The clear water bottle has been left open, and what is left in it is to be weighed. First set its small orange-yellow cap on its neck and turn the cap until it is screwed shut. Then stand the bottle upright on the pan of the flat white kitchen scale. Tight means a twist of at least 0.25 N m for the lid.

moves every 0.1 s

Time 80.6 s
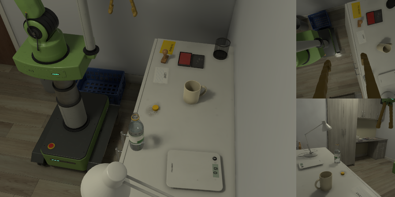C548 R471675535500600500597500477096e339583575

R500500502500500500460
R497505498500498500460
R492512490500494500460
R487520481500492500460
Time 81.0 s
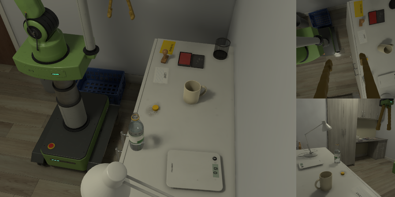C548 R468679532500600501599500483084e338583576

R484527475499492500462
R481531470499492500500
R479533468499491501500
R478535466499489501500
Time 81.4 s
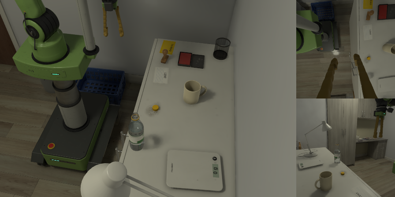C548 R459693518500600501600500497050e340583580

R478534465499487500500
R477533465499485500500
R478533465498484501500
R478532464498484501500
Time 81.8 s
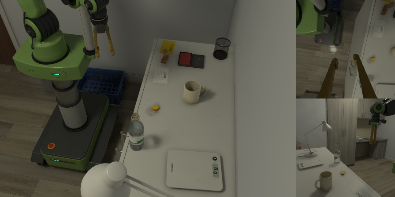C548 R449708503501600501598499520050e348582581

R478532462498484501500
R478530461498484501500
R478529460498484501500
R478527459499484501500
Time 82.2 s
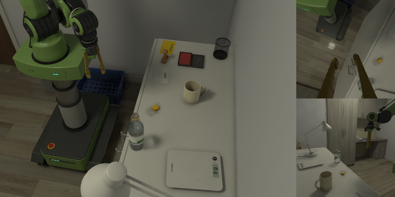C548 R438722485501600501590499543050e360580574

R478525457499484501500
R480523455498484501500
R482521455498484501500
R489522453499484501500
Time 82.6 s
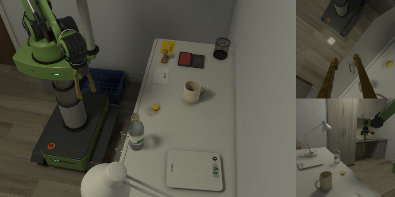C548 R430733466501600501577498563050e372580560

R497523452499484501500
R510523455498484502500
R524523462498484501500
R537521475499484501500
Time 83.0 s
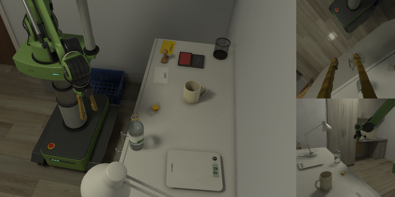C548 R436743447500600501559499580050e385584538

R546516491499484501500
R552510505499484500500
R553505515499484499500
R551501521500485499500
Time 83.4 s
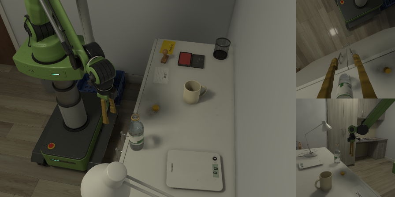C548 R458748449499600500538500592050e397589530

R550499525500485499500
R549499528500484499500
R547499530501484499500
R546501532501484499500
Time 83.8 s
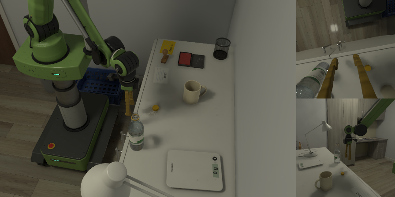C548 R479748461499600500515500599050e406591532

R544503532500484499500
R542506532500486499500
R539511530501489499500
R533513526501491499500
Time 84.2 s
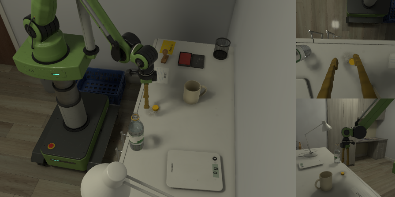C548 R497752473500600500495500600050e416594534

R527513522501492499500
R520511517501492499500
R514509512501492500500
R508505507500494500500
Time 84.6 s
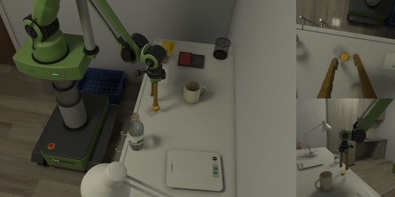C548 R505757480499600500483500598050e423598534

R504502503
hold
hold
R500499501
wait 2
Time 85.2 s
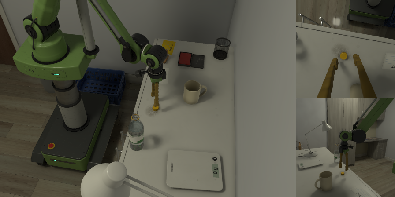C548 R506757480500600500482500598050e424598534

R500499502
R500498502
hold
hold
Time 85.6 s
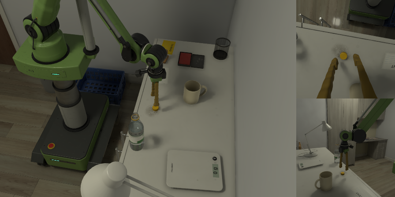C548 R506757480500600500482500598050e424598534

R500501501
R501506499
R502511496
R502516495
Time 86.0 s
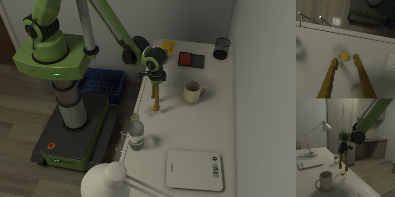C548 R506761479500600500482500598050e426600533

R501518497
R501517499
R500514501
R500509501
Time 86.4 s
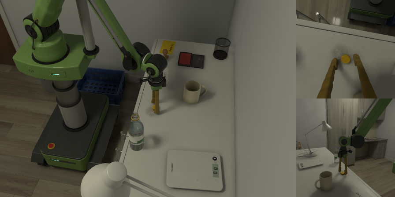C548 R506768478500600500482500598050e430604530

R500505501
R500503501
hold
hold
R500499501500500500460
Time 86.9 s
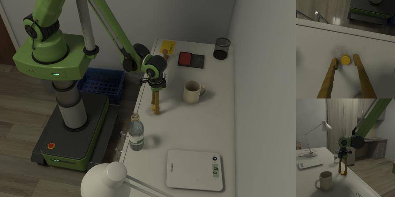C548 R506769478500600500482500598050e431605529

R501499501500500500460
R501499501500500500460
R500500501500500500460
R500500501500500500462
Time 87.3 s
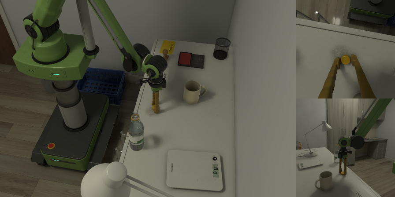C548 R506769478500600500482500598031e431605529

R500499501
hold
hold
hold
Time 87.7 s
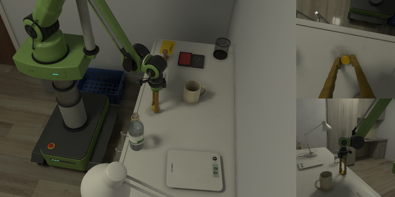C548 R506769478500600500482500598030e431605529

hold
R500491501500496500500
R500482500500492500500
R499473499500489500500
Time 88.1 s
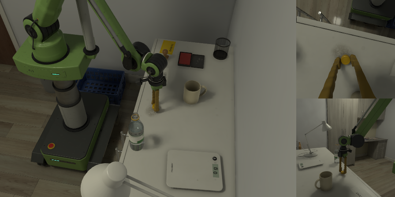C548 R506765478500600500476500597030e429603530

R498465496500487500500
R496457493499485500500
R495452490499484500500
R495451488500483500500
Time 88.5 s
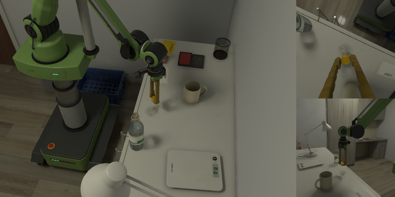C548 R505747474500600500455500589030e418595535

R494452487500482500500
R493452484499482499500
R492454481499483499500
R489459475499483500500
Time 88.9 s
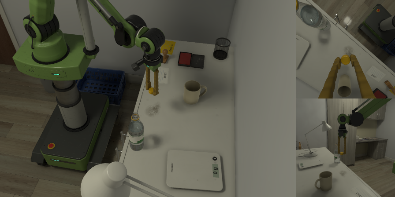C548 R501726467500600501433500574030e406589540

R487463469499482500500
R484470463499482500500
R482477460499482500500
R482484459499483500500
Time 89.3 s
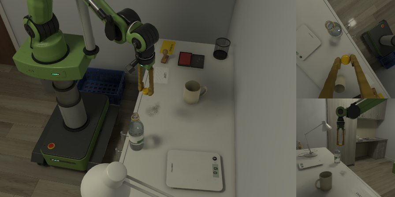C548 R494713451500600501415500553030e400588539

R483490461499483500500
R486495467499484501500
R489497472499486501500
R491498479499489500500
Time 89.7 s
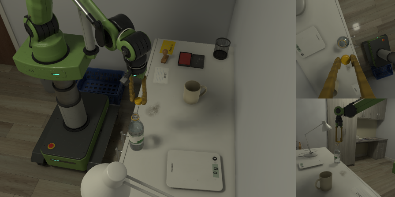C548 R487710436500600501405500531030e400589533

R494499486499491500500
R497499494
hold
hold
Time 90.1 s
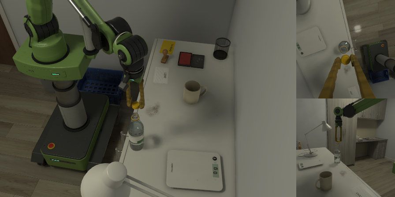C548 R485710432500600500403500523030e400589532

hold
hold
R500500496
R499501490
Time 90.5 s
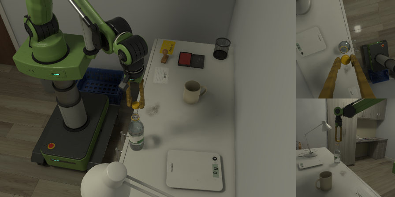C548 R485710431500600500403500523030e400590531

R499502487
R498503488
R499505492
R500506496
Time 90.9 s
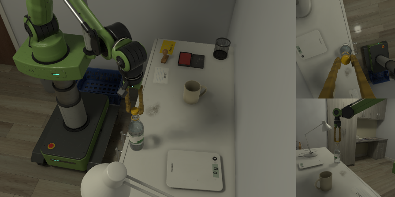C548 R485712426500600500403500523030e402591528

R500505499
R500505501
R500505501
R501504502
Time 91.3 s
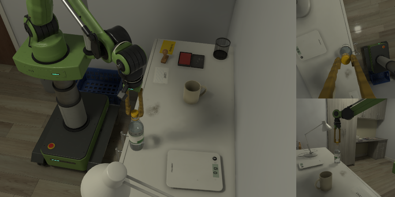C548 R484715425500600500403500523030e403592527

R501504501
R501504501
R500503501
R500502501
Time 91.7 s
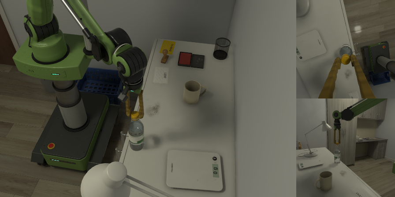C548 R484717425500600500403500523030e403592526

hold
hold
hold
R500500502500506500500
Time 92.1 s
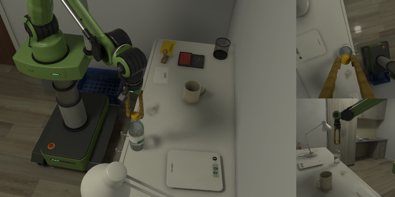C548 R485717425500600500403500523030e403593526

R500502502500517500500
R500503501500525500500
R501503501500530500500
R501503501500533500500
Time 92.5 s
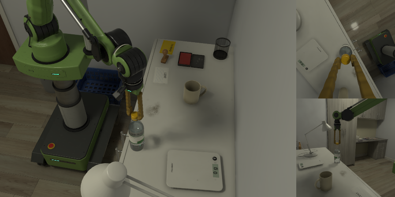C548 R484717425500600500416500555030e403592526

R500503501500533500500
R500503501500533500500
R500503501500533500500
R501503501500533500500
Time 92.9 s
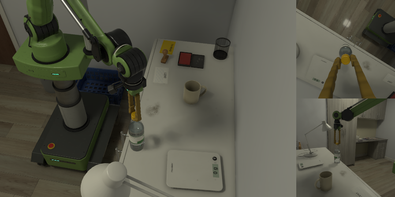C548 R484717425500600500453500588030e403593526

R501503501500533500500
R500503502500533500500
R500503502500533500500
R500503501500533500500
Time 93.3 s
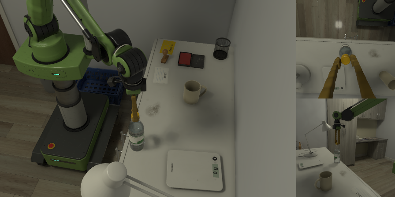C548 R484717425500600500494500600030e403593526

R501504501500533500500
R500503501500533500500
R500503501500533500500
R500503501500533500500
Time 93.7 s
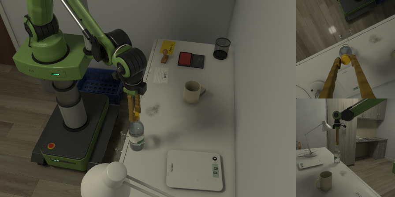C548 R484718425500600500548500588030e403593526

R500503501500533500500
R500504501500533500500
R500503501500533500500
R501503501500533500500
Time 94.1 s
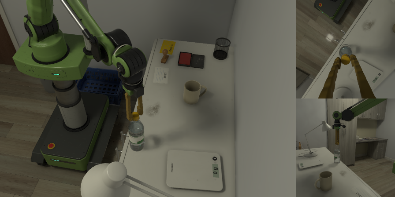C548 R484718425500600500584500554030e403593526

R501503501500533500500
R500503501500533500500
R500503501500533500500
R500503501500534500500
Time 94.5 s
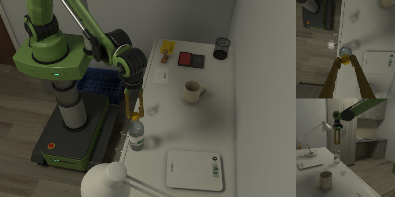C548 R484718425500600500600500507030e404593526

R500504501500533500500
R500504501500532500500
R500503501500533500500
R500503501500534500500
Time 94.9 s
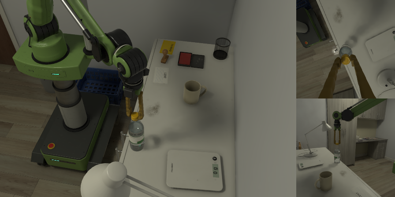C548 R485718425500600500591500459030e404593526

R500503501500533500500
R500504501500533500500
R500503501500533500500
R500503501500532500500
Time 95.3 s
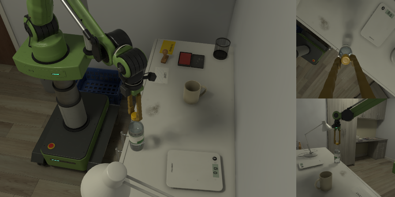C548 R485718425500600500560500420030e404593526

R500504501500530500500
R500504501500522500500
R500504501500510500500
hold
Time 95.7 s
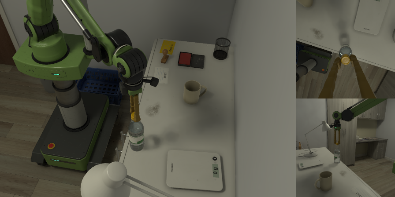C548 R485718425500600500533500405030e404593526

hold
hold
R500506501
R500509501500501500500
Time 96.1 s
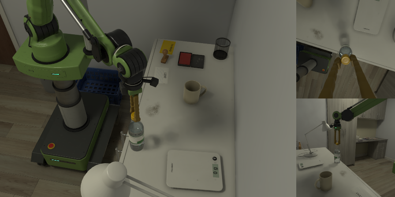C548 R484718425500600500532500405030e404593526

R500511501500504500500
R501513500500507500500
R501513500500509500500
R500513501500510500500
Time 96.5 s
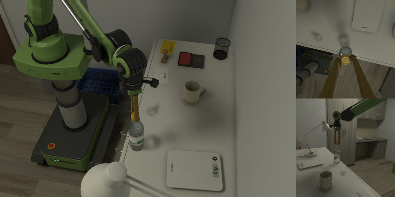C548 R485718425500600500524500403030e404593525

R500514501500510500500
R500514501500509500500
R501514500500509500500
R500514500500510500500
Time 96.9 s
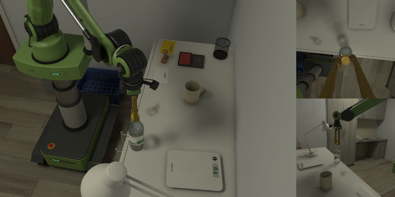C548 R485718425500600500510500401030e404593525

R500514501500510500500
R500514501500509500500
R501514501500507500500
R501514501501505500500
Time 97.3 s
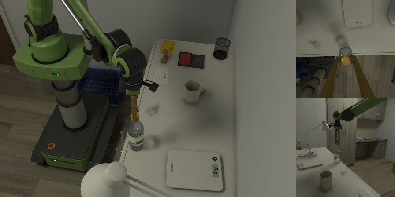C548 R484718425500600500498500400030e404593525

R501514501501504500500
R501514502500504500500
R501514502500504500500
R501514501500504500500
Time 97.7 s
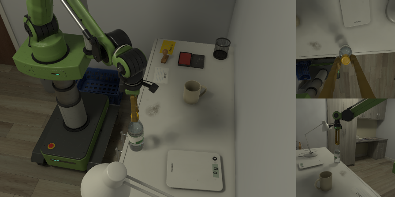C548 R484718425500600500493500400030e404593525

R502515501500504500500
R502514502500504500500
R502514502500504500500
R502515501501504500500
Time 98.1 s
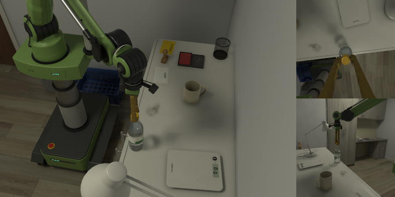C548 R484718425500600499488499401030e404593526

R502515501501504500500
R502514501500504500500
R502514501500504499500
R502515501500504499500
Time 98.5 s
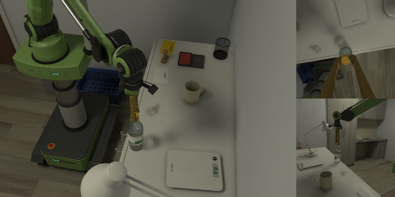C548 R484718425500600500483500401030e404593525

R502515501500504500500
R502514501500504500500
R502514501500504500500
R502514501500503500500
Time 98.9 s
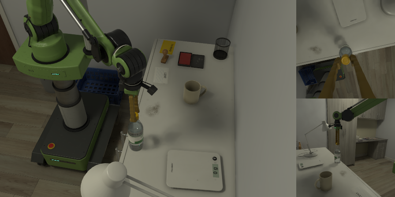C548 R484718425500600500479500402030e404593525

R502515501500504500500
R502515501500504500500
R502515501500504500500
R502514501500504500500
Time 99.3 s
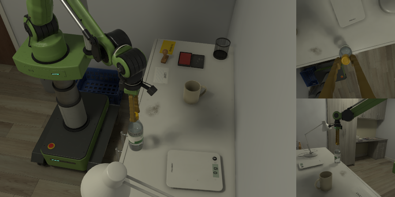C548 R484718425500600500475500403030e404593526

R502514500500504500500
R502515500500504500500
R502515500500504500500
R502514500500504500500
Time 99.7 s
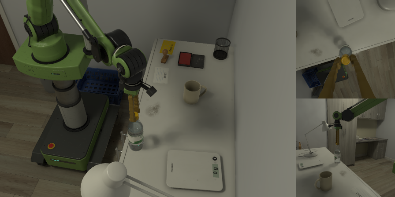C548 R484718425500600500470500404030e404593525

R502514500500504500500
R502515500500504500500
R502515500500504500500
R502515500500505500500
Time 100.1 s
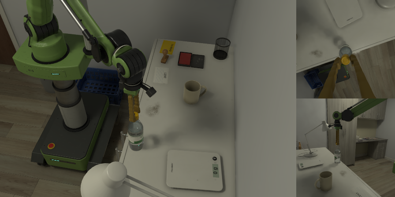C548 R484718425500600500466500406030e404593525

R502514500500507500500
R502515500500509500500
R502515500500510500500
R501514500500510500500
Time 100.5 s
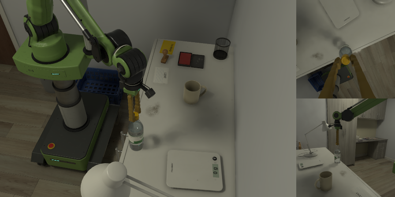C548 R484718425500600500456500410030e404593525

R501501500500498500500
hold
hold
hold
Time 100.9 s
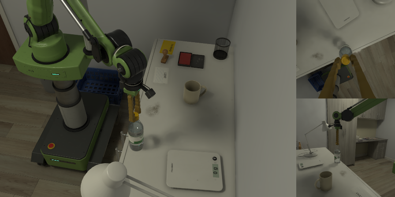C548 R484718425500600500458500409030e404593526

hold
R503494500
R507487498
R512480495
